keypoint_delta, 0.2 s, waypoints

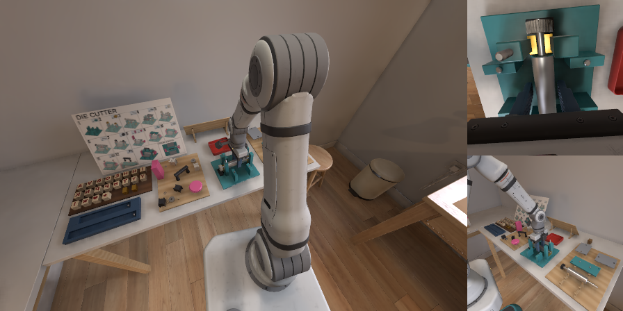R 15 602 489, -2 100 -1, -43 0 90, 38. Base. Camera 657, 0 75 66, 100 0 0

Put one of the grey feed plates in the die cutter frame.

R500474500500499501500499501
